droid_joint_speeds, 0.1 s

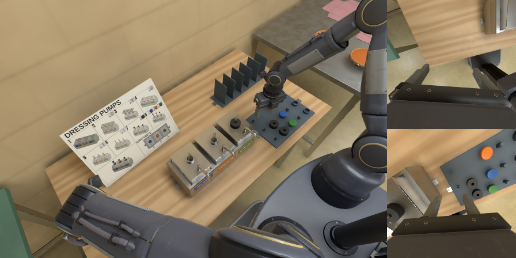R joints 2 37 -6 111 -30 34 41, 427 -239 141, 0 1 -100, -37 -93 0, 56. L joints 9 9 -25 101 -14 60 -48, 359 447 303, 0 0 -100, -35 -94 0, 110. Torso joints 588. Base. Camera 157 346 906, 45 -32 -83, -64 -76 -5

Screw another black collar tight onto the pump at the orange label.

[0.68, 0.19, 0.44, 0.07, -0.93, -0.18, -1.23, 0.49, 0.00, -0.01, 0.00, 0.00, 0.00, 0.01, 0.00, 0.00, -0.002, 0.000, 0.000, 0.00]
